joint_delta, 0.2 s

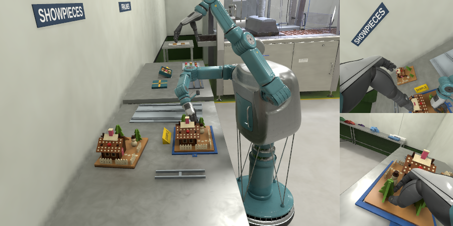R joints 102 28 -97 96 119 -46 -8, 455 26 43, -38 17 -91, 33 94 3, 6, tips 15 32 124, 15 61 125, 6 44 74. L joints 159 -19 -43 7 50 -109 26, 496 9 524, 6 0 -100, -100 0 -6, 96, tips 15 12 123, 21 -106 124, 4 -106 125. Torso joints 203. Base. Camera 870 1357 711, -17 -90 -39, -98 21 -6

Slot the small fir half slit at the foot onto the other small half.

R533524506506524474488514t500488500i500512500m500500500 L501502461501540502502500 B500500500
